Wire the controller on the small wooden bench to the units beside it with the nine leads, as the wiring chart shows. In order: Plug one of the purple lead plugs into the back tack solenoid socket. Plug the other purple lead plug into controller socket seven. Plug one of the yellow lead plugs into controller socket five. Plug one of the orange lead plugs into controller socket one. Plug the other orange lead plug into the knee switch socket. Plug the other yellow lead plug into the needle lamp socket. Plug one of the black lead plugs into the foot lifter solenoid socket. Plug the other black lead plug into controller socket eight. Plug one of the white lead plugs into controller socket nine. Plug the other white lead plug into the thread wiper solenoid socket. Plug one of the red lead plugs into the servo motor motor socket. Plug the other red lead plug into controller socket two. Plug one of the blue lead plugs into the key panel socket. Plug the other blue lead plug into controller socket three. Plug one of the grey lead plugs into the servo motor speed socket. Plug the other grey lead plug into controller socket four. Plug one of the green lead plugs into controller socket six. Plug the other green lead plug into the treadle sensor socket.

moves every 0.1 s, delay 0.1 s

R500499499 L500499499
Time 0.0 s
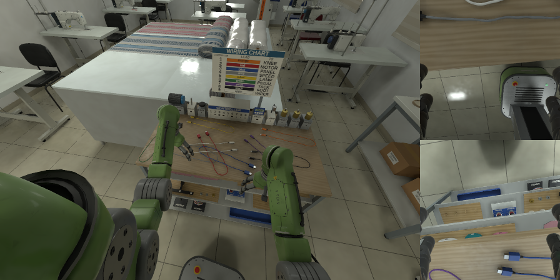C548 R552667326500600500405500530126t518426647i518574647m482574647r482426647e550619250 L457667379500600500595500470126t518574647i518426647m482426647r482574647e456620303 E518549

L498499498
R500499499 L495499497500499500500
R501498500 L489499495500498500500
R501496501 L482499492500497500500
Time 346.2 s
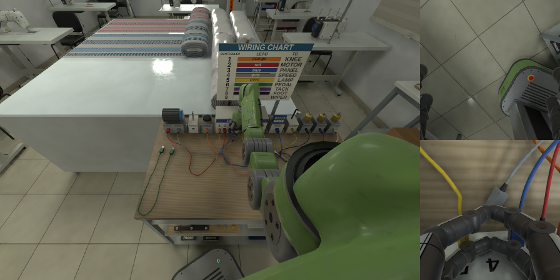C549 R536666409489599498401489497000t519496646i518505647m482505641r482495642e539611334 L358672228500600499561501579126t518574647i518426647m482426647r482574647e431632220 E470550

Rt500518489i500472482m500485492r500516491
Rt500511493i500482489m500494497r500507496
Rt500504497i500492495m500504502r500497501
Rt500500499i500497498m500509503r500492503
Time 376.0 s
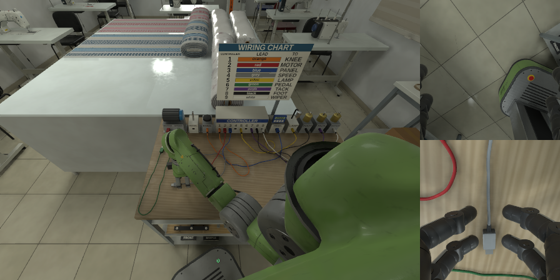C549 R469667336499600491514491401026t518479646i518521646m482521646r482479646e522617284 L358672228500600499561500579126t518574647i518426647m482426647r482574647e431632221 E470550

hold
hold
hold
hold
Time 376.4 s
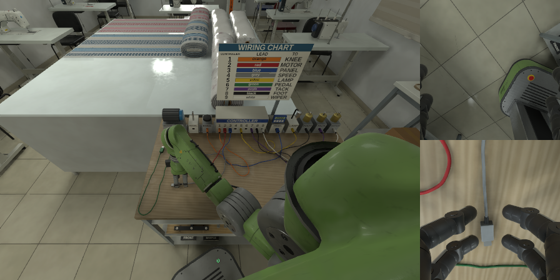C549 R468666336498599486512486402026t518479646i518521646m482521646r482479646e519615287 L358672228500600500561500579126t518574647i518426647m482426647r482574647e431632221 E470550

hold
hold
R501500500
hold
R502500500
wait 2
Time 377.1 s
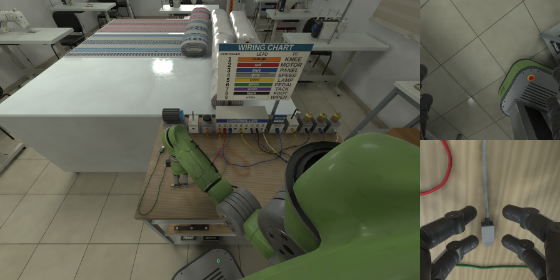C549 R468667336498599486512487402026t518479646i518521646m482521646r482479646e519616287 L358672228500600500561500579126t518574647i518426647m482426647r482574647e431632221 E470550

R501503499
R501507499
R500510499
R500512500
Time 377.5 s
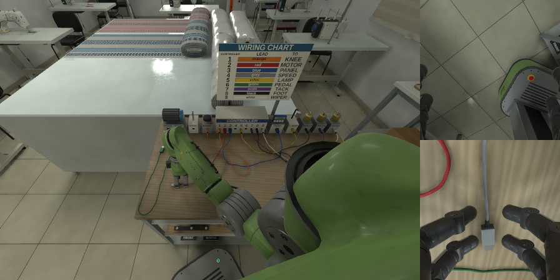C549 R468669336498599486512486402026t518479646i518521646m482521646r482479646e520616287 L358672228500600500561500579126t518574647i518426647m482426647r482574647e431632221 E470550

R501512500
R501510499
R501507499499501500500
hold
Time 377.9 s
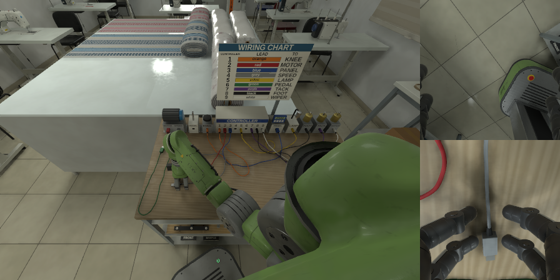C549 R468674336498599486512486402026t518479646i518521646m482521646r482479646e520619287 L358672228500600499561500579126t518574647i518426647m482426647r482574647e431632221 E470550

R502501500500500500500
Rt500499501
R501501499
hold
Rt500501501i500498500m500498500r500502500
R502502499500500499500t500504500i500495500m500496500r500504500
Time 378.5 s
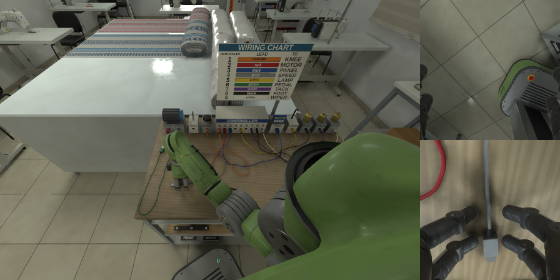C549 R467674336498599486512486402025t519480646i518521646m482521646r482479646e519619288 L358672228500600500561500579126t518574647i518426647m482426647r482574647e431632221 E470550

R502502499500500498500t500504500r500504500
Rt500505500i500495500m500496500r500504500
Rt500504500i500495500m500496500r500504500
Rt500504500i500495500m500496500r500504500
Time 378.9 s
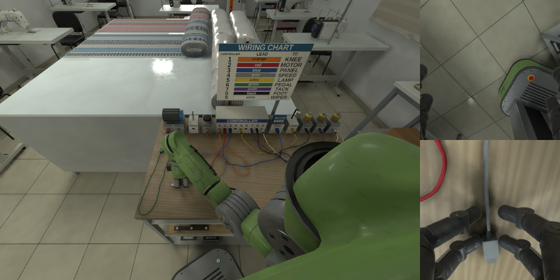C549 R468674336500599486512486402015t519485646i518516646m482517646r482483646e519619288 L358672228500600499561500579126t518574647i518426647m482426647r482574647e431632221 E470550

Rt500504500i500495500m500501500r500500501
R501499499t500504500i500495500m500501500r500499500
R502496500t500504500i500495500
R503491502500501500500t500504501i500495500
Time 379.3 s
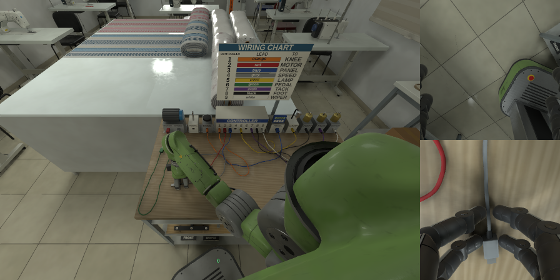C549 R468674336500599486512486402004t519490646i518510647m482517647r482483647e519619288 L358672228500600500561500579126t518574647i518426647m482426647r482574647e431632221 E470550

R504486504500503500500t500504500i500495500
R508481509501507500500t500505500i500495500
R513478514502511500500t500506500i500494500
R518478521502516499500i500493499
